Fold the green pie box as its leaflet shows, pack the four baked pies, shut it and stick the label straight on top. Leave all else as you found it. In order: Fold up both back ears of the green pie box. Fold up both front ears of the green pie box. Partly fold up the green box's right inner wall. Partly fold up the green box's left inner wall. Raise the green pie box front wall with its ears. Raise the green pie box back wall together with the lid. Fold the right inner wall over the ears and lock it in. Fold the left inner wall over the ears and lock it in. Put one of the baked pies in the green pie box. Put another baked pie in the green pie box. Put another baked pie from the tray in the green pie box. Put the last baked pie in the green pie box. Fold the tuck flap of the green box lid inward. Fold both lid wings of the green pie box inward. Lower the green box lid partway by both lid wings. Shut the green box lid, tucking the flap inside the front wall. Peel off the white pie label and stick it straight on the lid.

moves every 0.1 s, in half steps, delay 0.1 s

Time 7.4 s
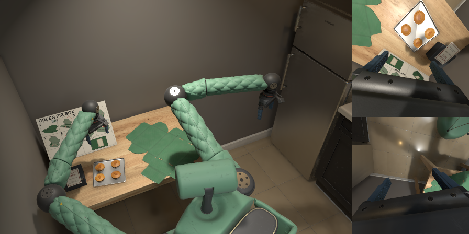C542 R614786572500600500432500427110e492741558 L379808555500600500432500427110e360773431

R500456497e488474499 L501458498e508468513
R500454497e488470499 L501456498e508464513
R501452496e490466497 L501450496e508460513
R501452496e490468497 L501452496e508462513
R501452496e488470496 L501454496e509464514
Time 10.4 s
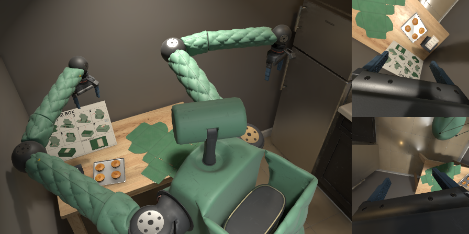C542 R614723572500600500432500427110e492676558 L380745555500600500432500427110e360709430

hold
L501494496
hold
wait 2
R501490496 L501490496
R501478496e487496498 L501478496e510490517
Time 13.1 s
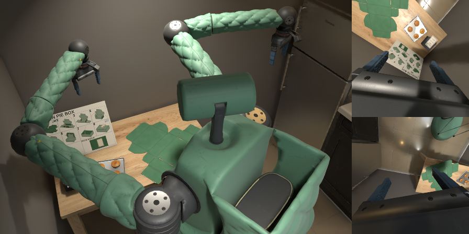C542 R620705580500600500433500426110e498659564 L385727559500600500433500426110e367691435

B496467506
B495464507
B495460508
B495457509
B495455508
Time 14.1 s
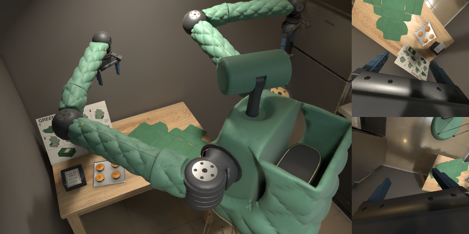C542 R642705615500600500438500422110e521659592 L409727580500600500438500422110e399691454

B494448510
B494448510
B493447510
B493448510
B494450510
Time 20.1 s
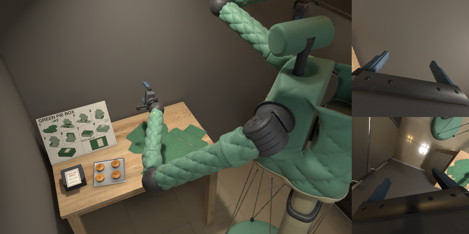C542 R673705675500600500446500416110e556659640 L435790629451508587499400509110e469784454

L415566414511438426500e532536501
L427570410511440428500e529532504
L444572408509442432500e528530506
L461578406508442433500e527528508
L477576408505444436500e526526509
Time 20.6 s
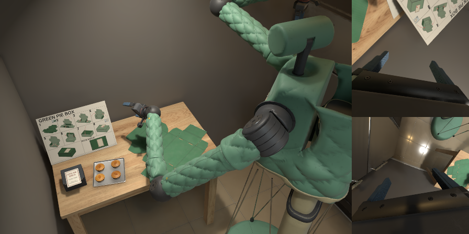C542 R673705675500600500446500416110e556659640 L417810606429545554439423483110e476793450

L493574410503446440500e526524509
L506572412499450442500e524522508
L518566416498454446500e521520508
L526560419496456449500e521518508
L531550426495460454500e518516509
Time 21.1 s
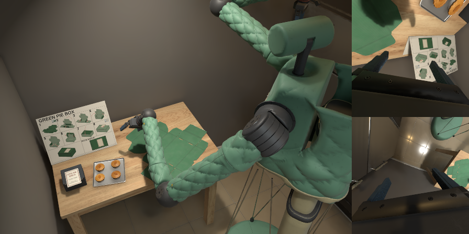C542 R673705675500600500446500416110e556659640 L419830583444579524422459452110e483800448

L536544432492462457500e518514509
L538538436493466460500e516514509
L540530440492470464500e516512509
L540524447492474467500e513510510
L538518453491478468500e512508511
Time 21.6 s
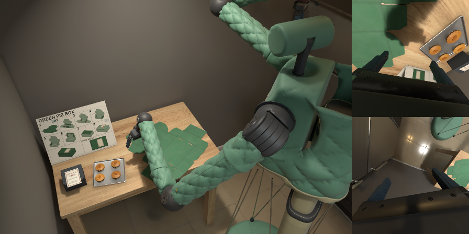C542 R673705675500600500446500416110e555659640 L429840567471596505430482431110e487804446

L534514458492480474500e510508510
L530510463492482477500e507506510
L528506469493486480500
L524504475494490485500
L518502479496492489500
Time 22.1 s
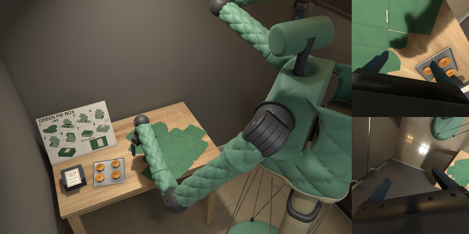C542 R673705675500600500446500416110e555659640 L437843558490599495438490423110e490806445

L512500484496494492500
L507498490
L504498495
L501498496501500498500
L500498497
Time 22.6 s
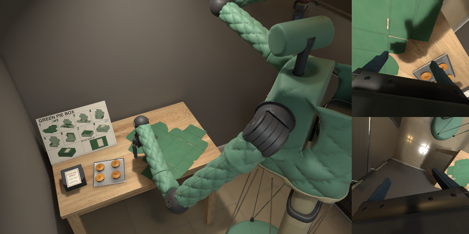C542 R673705675500600500446500416110e555659640 L438844556495600493439491421110e491807445

hold
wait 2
L502496497
L501494496
L501494496
hold
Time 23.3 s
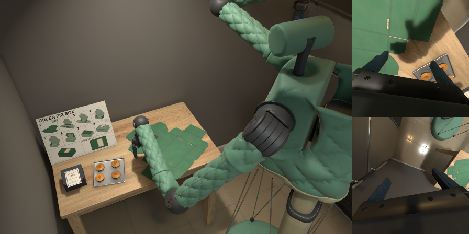C542 R673705675500600500446500416110e555659640 L438843556495600493439491421110e491807445

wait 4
R504496495
R505496496500500497500
R506498495
R505498494500502497500
R506498495498502496500e488526499
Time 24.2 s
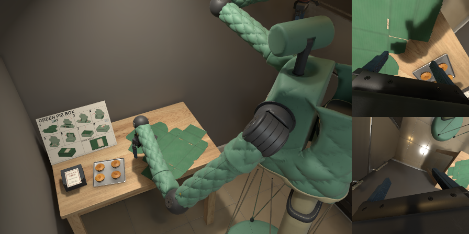C542 R674705675502600499445500416110e555660640 L438843556495600493439491421110e491807445

R508496493e486536502
R509496494498502496500e490532503
R510498493499502494500e486532499
R512498494498502493500e487534500
R512496491498502493500e489538502
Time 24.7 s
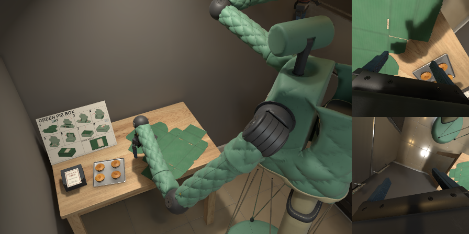C542 R676706675506600497444501417110e555666642 L438843556495600493439491421110e491807445

R513496492498502493500e489536502
R513496492496502492500e490540503
R513496492496502492500e490542503
R514496491496502492500e492544504
R516496489497502490500e490548503
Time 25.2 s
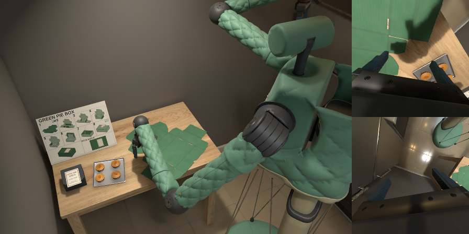C542 R679705673513599493443502418110e556674645 L438843556495600493439491421110e491807445

R516496492496502489500e492552504
R516494492496504489500e492554504
R517494490496504489500e492556504
R518494489497504488500e493554502
R518492489495504486500e492558501
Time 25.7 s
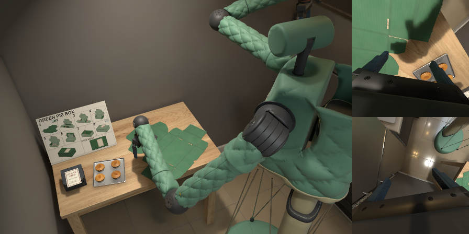C542 R683705672523597489441505420110e556684648 L438843556495600493439491421110e491807445

R518490489495504486500e498560503
R518490489495502486500e498566503
R516490489495502486500e500566503
R517488488494504485500e497566500
R518488489495504484500e500568500
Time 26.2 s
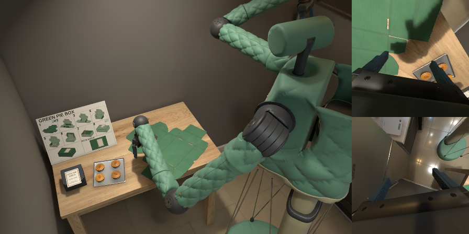C542 R687703670534592483439508421110e559698650 L438843556495600493439491421110e491807445

R518486489495504484500e504568501
R516484489495504484500e507570500
R516484489493504482500e508570499
R516484489493504482500e507570498
R514480488493504482500e510572497
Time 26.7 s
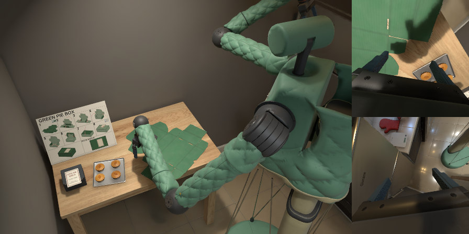C542 R691700668547585477438513423110e563714652 L438843556495600493439491421110e491807445

R514480488494504481500e517576498
R513478490494504481500e518576496
R511478488493504480500e519578494
R508476489493504480500e522578494
R507476490494504478500e523576492
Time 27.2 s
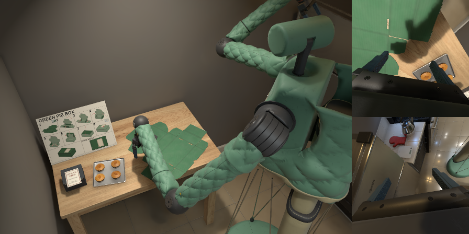C542 R694695666561573470438520424110e570731653 L438843556495600493439491421110e491807444

R504474491494504478500e524574491
R502472491494504475500e527576488
R498470493494504475500e528576486
R492468494496504475500e531576486
R485466494496506472500e533578482
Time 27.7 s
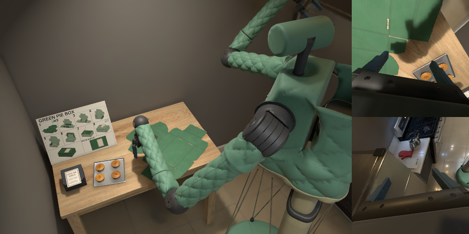C542 R694688665574557464441529425110e579749652 L438843556495600493439491421110e491807445

R478464493496506469500e531576478
R471462496497504468500e529574474
R462462497499504464500e530574473
R452460497500504463500e528576469
R445464496502502461500e531574466
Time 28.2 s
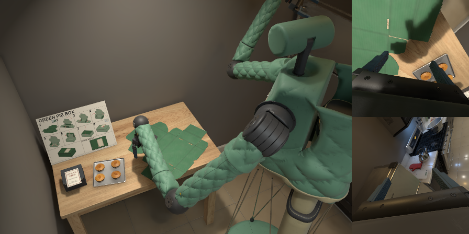C542 R684679665586531459449545426110e588767646 L438843556495600493439491421110e491807445

R437464498503500460500
R427468498502500457500
R422472497504500455500
R415478496504498455500
R412486497505496456500
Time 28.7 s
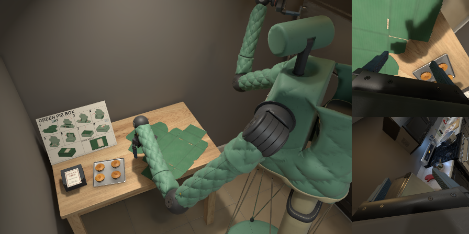C542 R665672666592497460471562427110e597786637 L438843556495600493439491421110e491807445

R406492495506494455500e540568453
R406498492506492455500e542564451
R403504490505490456500e546562449
R400512490504488455500e551560448
R400522487505488456500e551556448
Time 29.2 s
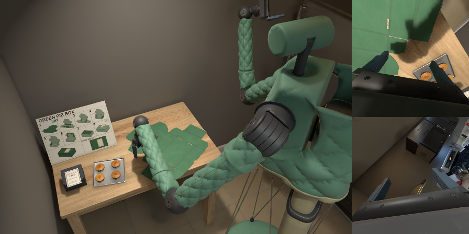C542 R639673666586462467505571429110e609802624 L438843556495600493439491421110e491807445

R396530485505486456500e555554446
R399536482505486456500e557548448
R398544479504484455500e561548446
R399552474504482458500e561544446
R398560469501480458500e562540444
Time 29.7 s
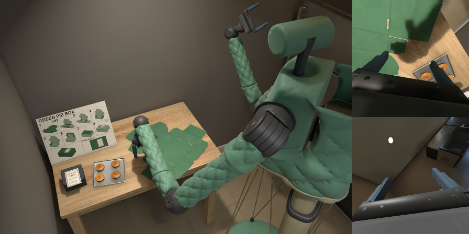C542 R611684662569431477542564435110e625816609 L438843556495600493439491421110e491807445

R396568465501478458500e563536442
R389580462500476457500e562532441
R370600457498472453500e562530437
R339628445494470448500e556528435
R309656432491470446500e542524437
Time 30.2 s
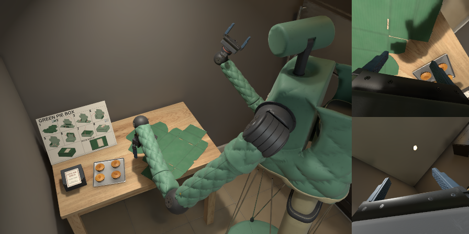C542 R578709652539408493577537449110e642825591 L438843556495600493439491421110e491807445

R291674416489470444500e524520445
R292672401491474446500e512512464
R295668397493480432500e521502488
R334624428500494423500e544488525
R397562481508506426500e561474558
